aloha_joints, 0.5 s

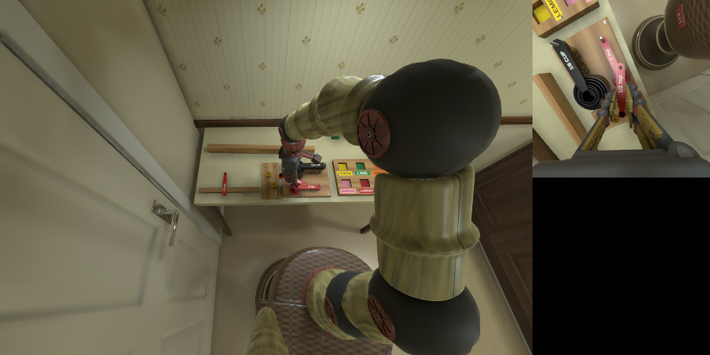R joints -21 2 34 109 -7 39 -47, 441 133 113, -3 -10 -99, -96 28 1, 17. Torso joints 255. Camera 40 200 866, 46 4 -89, 10 -100 0
[-0.362, 0.037, 0.595, 1.898, -0.128, 0.680, -0.821, 0.13, 0.255]

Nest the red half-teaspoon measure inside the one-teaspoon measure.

[-0.233, -0.002, 0.615, 1.971, -0.199, 0.585, -1.265, 0.09, 0.255]
